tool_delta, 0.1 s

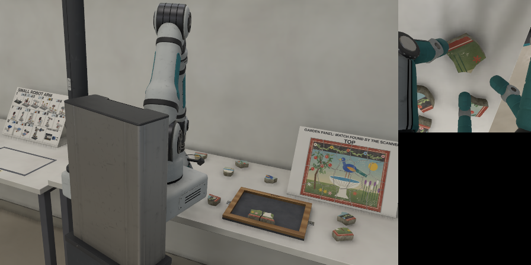R -55 677 1280, 0 100 -1, -95 0 -33, 69, tips 0 -43 147, 111 -36 131, 25 35 147, -25 34 147, -111 -36 131. Base. Camera 746, 2 33 94, 100 -5 0

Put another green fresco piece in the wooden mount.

R500499502500500500501t500499500i502499498m500500500r500500500l498499498 B500500500
